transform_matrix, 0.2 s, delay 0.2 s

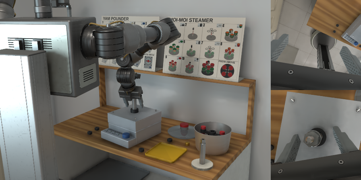R 517 -151 166, 50 2 -87, 5 -100 0, 70. L 559 297 590, 0 0 -100, 0 -100 0, 110. Camera -965 -808 703, 88 39 -27, 39 -92 -3
right matrix: 0.866 0.047 0.498 0.517 0.041 -0.999 0.024 -0.151 0.498 -0.001 -0.867 0.166; gripper: 0.070
left matrix: 1.000 0.000 0.000 0.559 0.000 -1.000 0.000 0.297 0.000 0.000 -1.000 0.590; gripper: 0.110

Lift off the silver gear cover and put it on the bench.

right matrix: 0.867 0.039 0.497 0.518 0.033 -0.999 0.020 -0.151 0.497 -0.001 -0.868 0.145; gripper: 0.030
left matrix: 1.000 0.001 0.000 0.559 0.001 -1.000 0.000 0.297 0.000 0.000 -1.000 0.590
